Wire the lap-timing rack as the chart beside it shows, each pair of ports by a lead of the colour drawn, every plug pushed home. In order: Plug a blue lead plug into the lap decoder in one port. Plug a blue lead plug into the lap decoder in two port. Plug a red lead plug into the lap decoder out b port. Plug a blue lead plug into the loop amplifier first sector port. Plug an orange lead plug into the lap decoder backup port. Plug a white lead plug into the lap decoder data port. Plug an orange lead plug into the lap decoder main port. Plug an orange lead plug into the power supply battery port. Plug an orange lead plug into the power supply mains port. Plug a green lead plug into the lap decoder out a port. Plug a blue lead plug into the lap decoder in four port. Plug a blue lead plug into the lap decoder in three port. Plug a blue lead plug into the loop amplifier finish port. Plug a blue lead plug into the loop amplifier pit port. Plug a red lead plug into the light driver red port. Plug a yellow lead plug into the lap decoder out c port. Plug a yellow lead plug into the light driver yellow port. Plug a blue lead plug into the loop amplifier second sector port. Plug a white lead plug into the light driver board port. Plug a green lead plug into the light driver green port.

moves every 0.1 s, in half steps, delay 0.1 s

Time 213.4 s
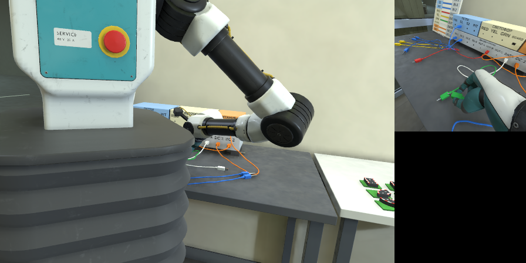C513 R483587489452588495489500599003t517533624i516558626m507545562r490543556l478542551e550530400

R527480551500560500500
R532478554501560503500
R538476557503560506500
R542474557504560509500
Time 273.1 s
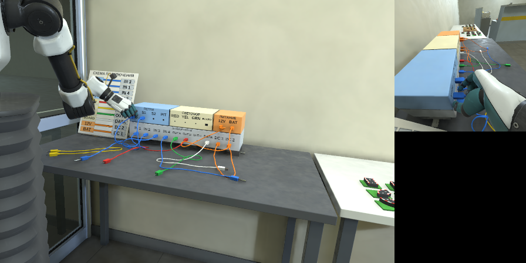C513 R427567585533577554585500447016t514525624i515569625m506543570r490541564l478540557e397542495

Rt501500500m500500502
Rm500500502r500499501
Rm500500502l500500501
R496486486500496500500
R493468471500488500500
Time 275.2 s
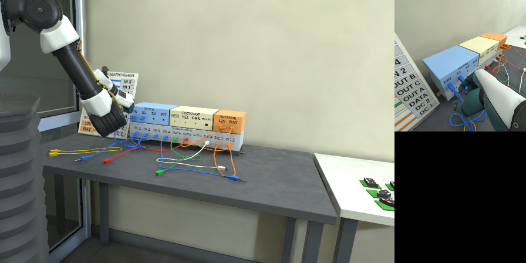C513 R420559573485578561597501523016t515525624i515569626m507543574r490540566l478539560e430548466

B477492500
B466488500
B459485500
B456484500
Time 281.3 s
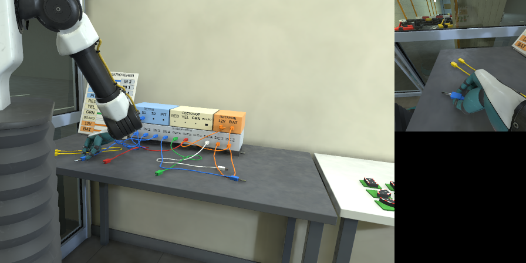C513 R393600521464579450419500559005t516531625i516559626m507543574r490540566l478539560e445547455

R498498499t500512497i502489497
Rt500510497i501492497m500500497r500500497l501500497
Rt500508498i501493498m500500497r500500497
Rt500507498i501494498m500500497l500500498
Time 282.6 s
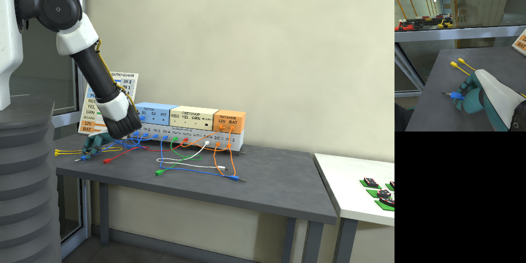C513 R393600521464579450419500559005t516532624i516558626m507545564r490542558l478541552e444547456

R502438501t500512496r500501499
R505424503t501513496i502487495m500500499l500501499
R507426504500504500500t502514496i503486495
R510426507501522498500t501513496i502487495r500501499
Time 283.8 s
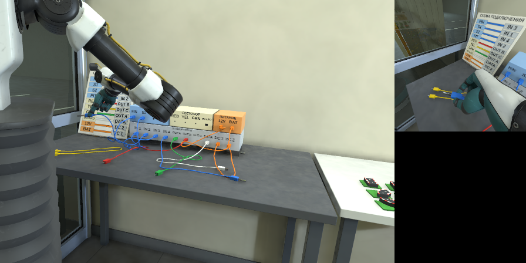C513 R396555529447584489479500598003t516533624i516557625m507545563r490543556l478542551e474529447

R541458533500560496500
R555476536500560496500
R565488539499560497500
R573498541499560497500
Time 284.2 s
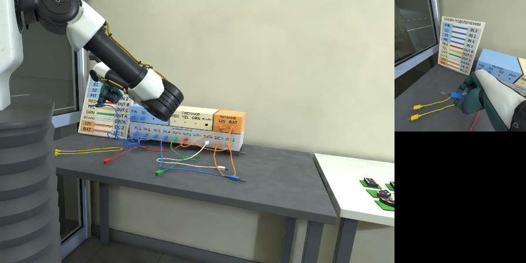C513 R406547537449585511521500598003t515533624i517557625m507545563r490543556l478542551e475528447

R578506542499560497500
R580510541498562499500
R582512537500562500500
R581514532500560500500
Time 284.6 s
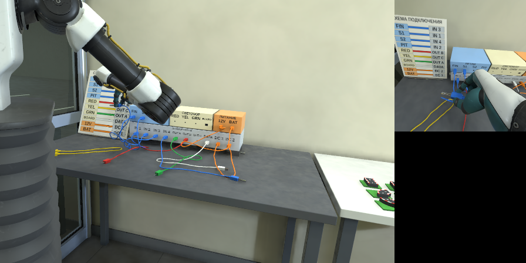C513 R423548546458585531559500580003t515533624i517557625m507545563r490543556l478542551e473531447

R578516528502560501500t504527489
R575514525502560501500
R571514520500560500500
R568512514501562498500
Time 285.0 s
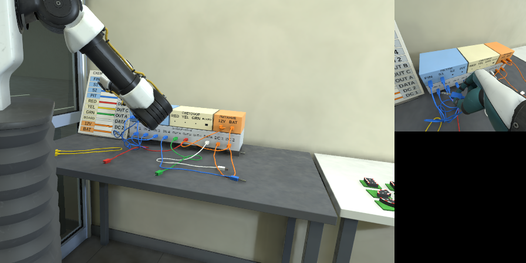C513 R440551552473584547587500549003t516533624i517557625m507545563r490543556l478542551e467536448

R560512507503562499500
R553510503503560499500
R547510498502560501500
R537512499503560499500
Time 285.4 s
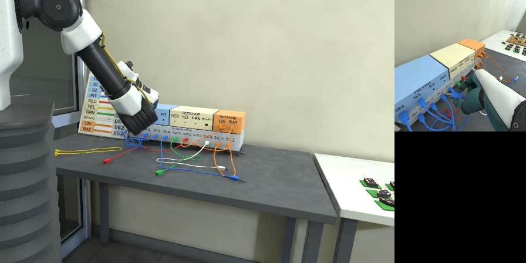C513 R453553554495583556600500508003t516533624i517557625m507545563r490543556l478542551e456542453

R526518503501558498500
R514530512501542498500
R507542522503524499500t504524490i503477489m500501499
R507550533503510499500t504516495i502484494r499500499l500500499
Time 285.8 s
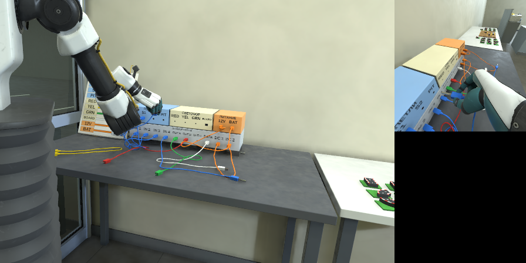C513 R459556555514582556597500476003t516533624i517557625m507545563r490543556l478542551e443544461

R506548540t503514496i501486495
R504530527t502516495i501483494
Rt502520493i503480492
R498496499t501517494i503482493
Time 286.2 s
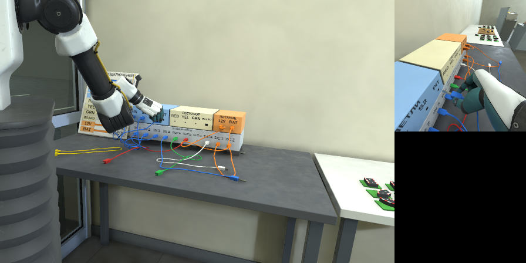C513 R460567562517581556596500471004t518533624i516558626m507546562r489543555l478542550e437544465

Rt500512496i500487495
hold
hold
R505500503498506499500
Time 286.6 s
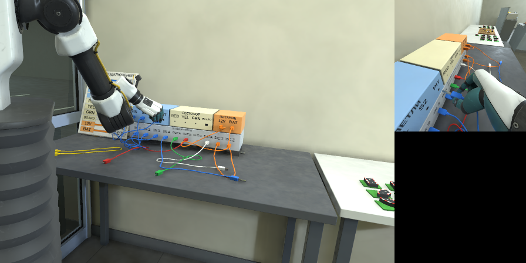C513 R460566562517581556596500471004t518532624i516558626m507546562r489543555l478542550e437544465

R511502508497510501500
R510500510
R505498507
R501496507
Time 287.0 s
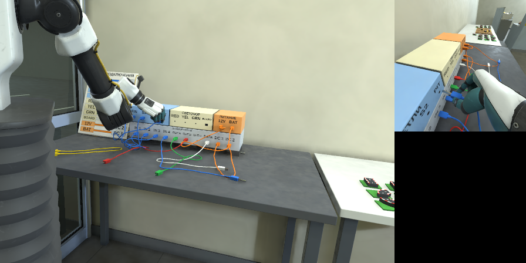C513 R462567564519582554594500467004t518532624i516558626m507546562r489543555l478542550e436543468

R501494507
R499494506
R499496506
Rt500515495i503484494
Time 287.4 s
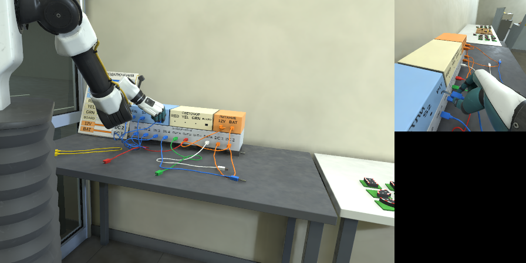C513 R463567566519582554594500467004t517532624i516558626m507546562r489543555l478542550e435542469

Rt501518494i504481492
Rt501521493i504479491
Rt502523491i504476489
R497496505t503526489i502474487
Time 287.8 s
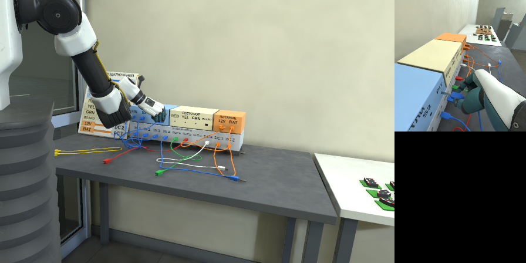C513 R463567566519582554594500467004t516533624i520558626m507546562r489543555l478542550e435542469

R496496498t503518494i501482492
R494496481t503512497i502488496
R495496468
R496496473t502513496
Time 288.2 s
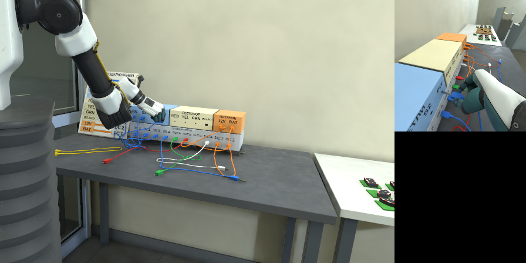C513 R462567566519582554594500467004t516532624i517558626m507546562r489543555l478542550e435542469

hold
hold
hold
R497496505503494499500
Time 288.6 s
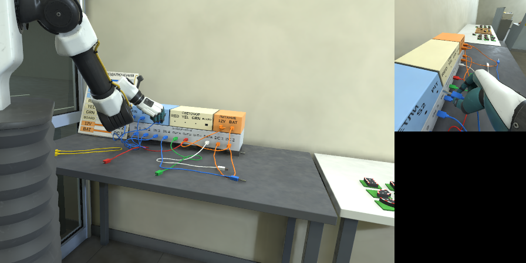C513 R462567562519582554594500467004t517532624i516558626m507546562r489543555l478542550e436544466

R494496511505490498500
R496496512505492498500
R500496509t500512496
R502496508
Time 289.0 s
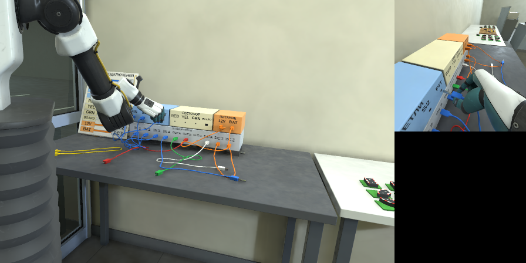C513 R461567565517580557596500472004t517532624i516558626m507546562r489543555l478542550e437544466

R502496508
R502496508
R502496505
R502496501
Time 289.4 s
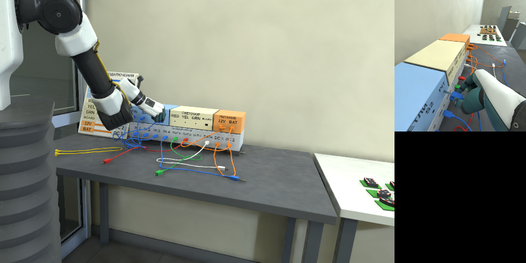C513 R462567567517580557596500472004t517532624i516558626m507546562r489543555l478542550e436543467

hold
hold
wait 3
R499494497
R500494496
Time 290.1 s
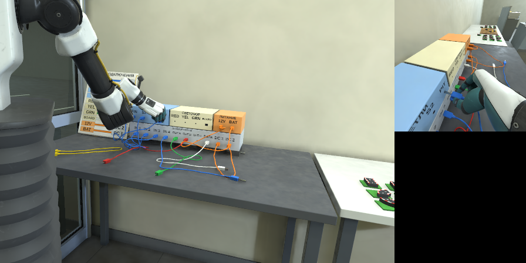C513 R462567567516580557596500472004t517532624i516558626m507546562r489543555l478542550e436543468

hold
hold
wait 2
R498496499500502500500t500514496i503485494
R498496499500506500500
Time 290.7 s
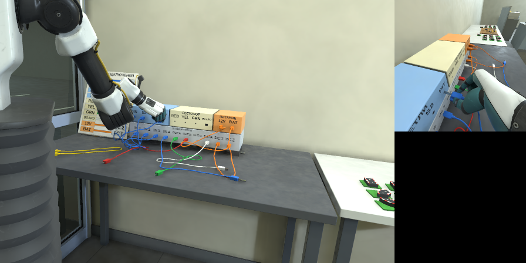C513 R463567567516580557596500472004t516532624i516558626m507546562r489543555l478542550e436543468

R499496502500508500500
R499496506501508498500
R500496509501508498500
R500496509500508500500
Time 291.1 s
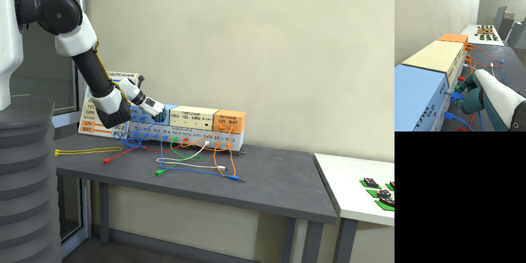C513 R463567568519580556594500467005t516532624i517557625m507546562r489543555l478542550e434542470

R501496512500506500500t503517495i502484494
R500496513500506500500t504520493i503481492
R501496514500506500500t505523492i503478491
R501496514500508500500t505525490i503475488
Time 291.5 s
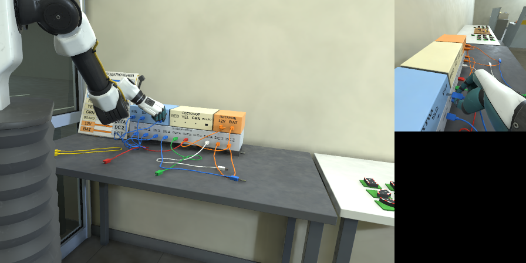C513 R463567570523580555593500462004t514533624i517558625m507546562r489543555l478542550e431540474

R500494516503508499500t506528488i502472485
R499494518503506499500t508530486i503469483
R501496519502506501500i505469484
R503498520502506501500t511530487i506470485
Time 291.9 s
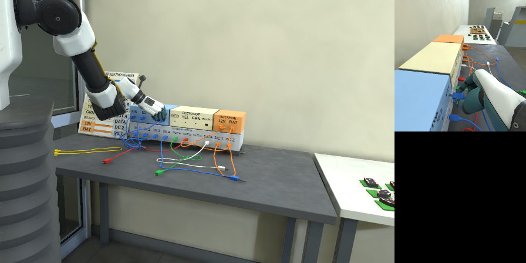C513 R464567571526580553590500457003t511534623i516558625m507546562r489543555l478542550e428537477

R502496522
R502498522
R502496517500504500500
R501496512500506500500
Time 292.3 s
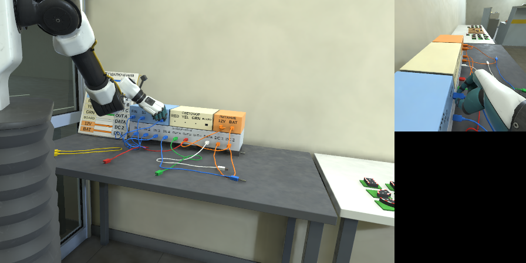C513 R464567574527580553589500454002t511534623i516558625m507546562r489543555l478542550e426534481

R501496512503504499500t513529487i506469484
R501496512503502499500
hold
hold
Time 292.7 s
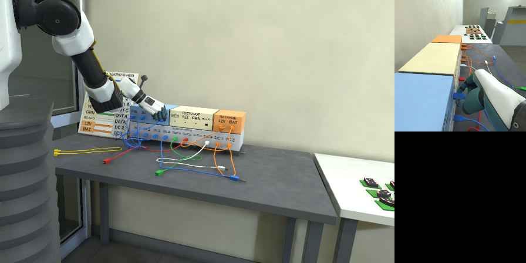C513 R464567574529581551587500451002t511535623i516558626m507546562r489543555l478542550e425533483

R500494504t511522492i504476490
R499494497t504508498i501492497
R499494497t500499500i500501500
Rt499497500i499503500
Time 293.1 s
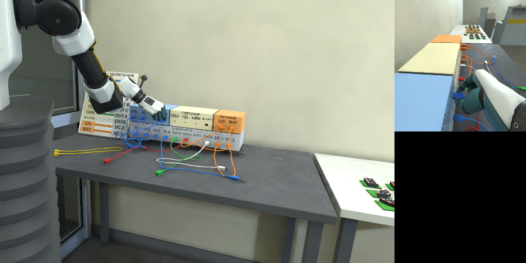C513 R464567574529580552587500451003t511534623i517559626m507546562r489543555l478542550e425534482

Rt500495500i499504500
R499494497t503491500i499509499m500499505r500498504l501498504
Rt504493501m500498507r500499503l501497504
Rt504497501i500504500m500497506r500498506l500499504
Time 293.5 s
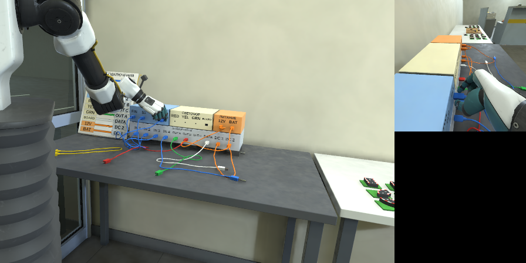C513 R464566574529580552587500451011t511528623i515564626m507545564r490542556l478541551e425534482

R499492493500498500500m499500505l500500502
R494474477500490500500m499500505l501500502
R489458458500482500500m500501504r500500502l501500502
R485458447500468500500r500500502
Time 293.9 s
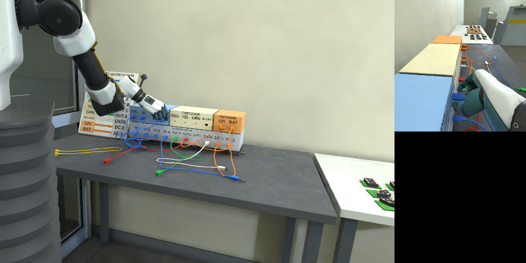C513 R464565573528580553589500454016t515525624i515569626m506543572r490540562l478540556e427536479

R484466449503456499500r500500502l500500502
R476480451503448499500r500500502
R463494455503442499500r500500502l500500502
R448508456501440498500l501500501
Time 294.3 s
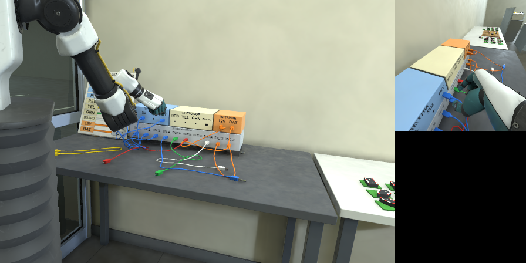C513 R460558563512579560598500481016t515525624i515569626m507544574r490540565l478540558e442544463

R436514459502440501500
R426516460502440501500l501499501
R417518460504440502500
R410520461504440502500
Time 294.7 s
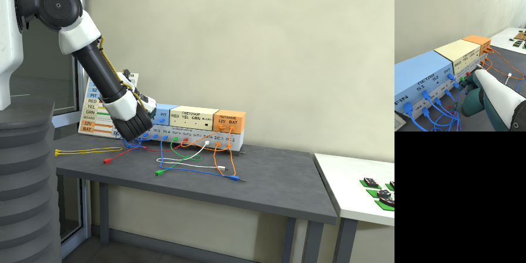C513 R446561554486579560597500524016t515525624i515569626m507544574r490540566l479539559e454546446

R404520462504440502500
R401518465504438502500
R403518466501440503500
R411518468501440503500
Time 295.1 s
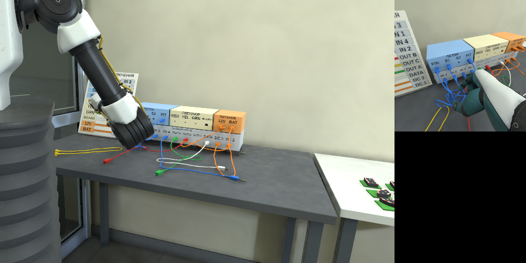C513 R426565546461577550578499563016t515525624i515569626m507544574r490540566l479539560e456548434

R418518472501438503500
R435518474501440503500
R449516477500440500500
R470516479500440500500
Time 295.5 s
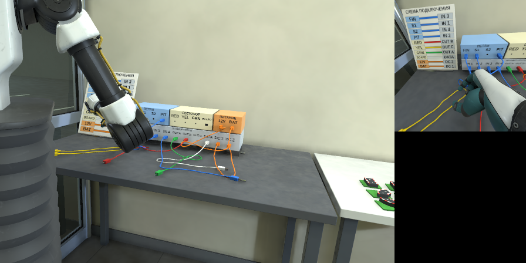C513 R408569539442577529544499590016t515525624i515569626m507544574r490540566l479539560e457547430

R489516483498440499500
R508516486499442497500
R522514489499446497500
R530514491499450497500
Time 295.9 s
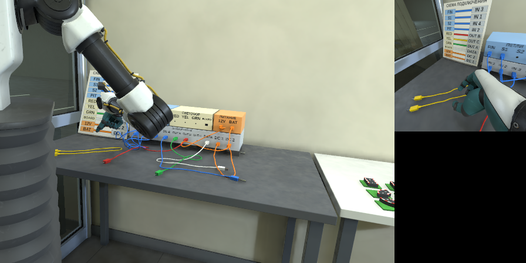C513 R404573534437577505508500600016t515525624i515569626m507544574r490540566l479539560e471537436

R538510493500452496500
R542508493500454496500
R531504496502466496500
R514500499
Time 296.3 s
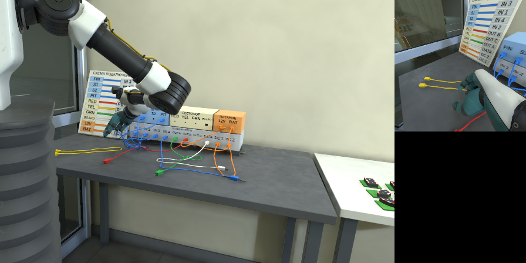C513 R412577530442579480468500595016t515525624i515569626m507544574r490540566l479539560e481522445

R503496499500496500500
R500496500
hold
hold
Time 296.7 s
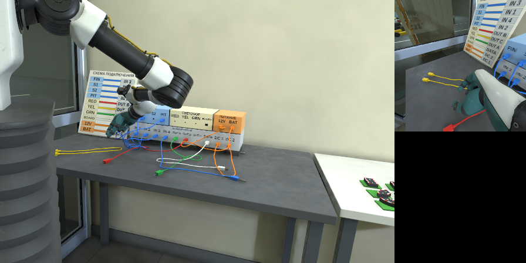C513 R414577530444579477461499592016t515525624i515569626m507544574r490540566l479539560e482519447

hold
hold
R497500501
hold
R497498501
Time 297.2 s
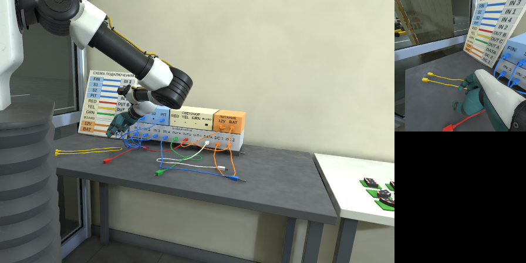C513 R414577530443579476461500592016t515525624i515569626m507544574r490540566l479539560e481520447

hold
hold
B500500498
B500500487
B500501470
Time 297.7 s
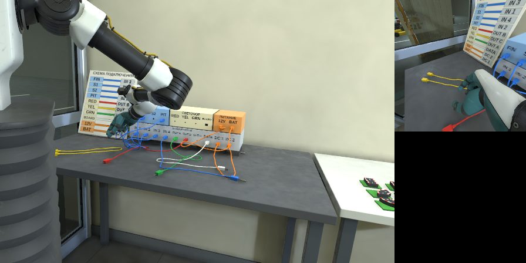C513 R415577530443579477462500592016t515525624i515569626m507544574r490540566l479539560e481520447

B500501455
B501501449
B501501453
B500501467
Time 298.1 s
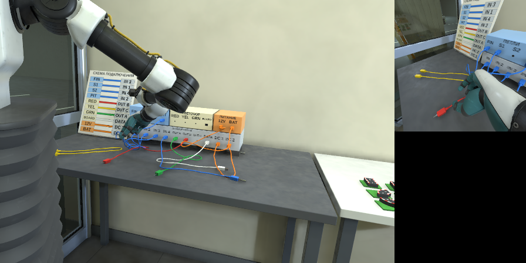C513 R430577524441579484474500597016t515525624i515569626m507544574r490540566l479539560e485520435

hold
hold
hold
hold
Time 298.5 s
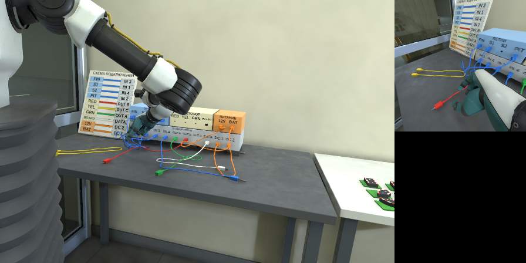C513 R435577522440579487478499598016t515525624i515569626m507544574r490540566l479539560e487520428

hold
hold
R477520492500478500500
R457542486498456499500
R451552485499444502500
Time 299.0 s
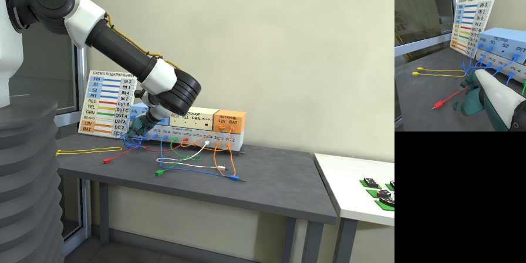C513 R434579521441579483472500596016t515525624i515569626m507544574r490540566l479539560e485523429

R459546487500446500500
R472528492500464500500
hold
hold
